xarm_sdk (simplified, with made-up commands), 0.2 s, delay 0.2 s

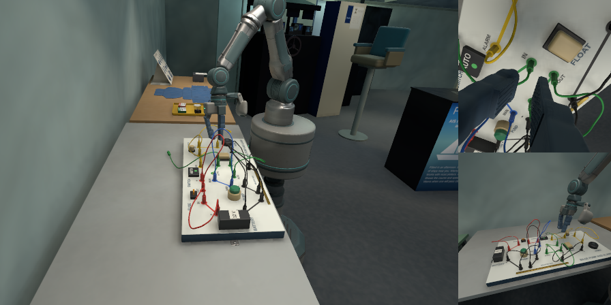R 258 400 152, -13 21 -97, -83 -56 -1, 20. Base. Camera 5 1491 629, 17 -88 -44, -97 -22 7
arm.set_servo_cartesian([257.8, 400.3, 151.7, -179.2, 14.4, -55.5])
arm.set_gripper_position(188)
base.move(0.0, 0.0, 0.0)

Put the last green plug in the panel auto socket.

arm.set_servo_cartesian([337.8, 379.0, 171.4, -178.4, -6.5, -47.7])
arm.set_gripper_position(550)
base.move(0.0, -0.3, 0.0)
